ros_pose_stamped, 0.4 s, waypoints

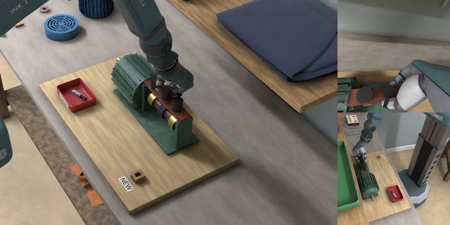R 654 -2 1019, 1 48 -88, 63 -68 -37, 18, tips 16 24 125, 18 68 126, 7 44 63. Camera -200 -739 1979, 56 48 -68, 67 -74 3
pose: {position: {x: 0.6536, y: -0.0016, z: 1.0188}, orientation: {x: -0.913, y: -0.322, z: -0.085, w: 0.234}}
gripper: {position: 0.0175}
thumb: {thumb_x: 0.0156, thumb_y: 0.0238, thumb_z: 0.1246}
index: {index_x: 0.0177, index_y: 0.0683, index_z: 0.1260}
middle: {middle_x: 0.0068, middle_y: 0.0443, middle_z: 0.0630}

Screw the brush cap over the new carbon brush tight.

pose: {position: {x: 0.6550, y: 0.0018, z: 1.0193}, orientation: {x: -0.817, y: -0.542, z: 0.058, w: 0.187}}
gripper: {position: 0.0223}
thumb: {thumb_x: 0.0146, thumb_y: 0.0203, thumb_z: 0.1247}
index: {index_x: 0.0176, index_y: 0.0717, index_z: 0.1260}
middle: {middle_x: 0.0068, middle_y: 0.0435, middle_z: 0.0660}
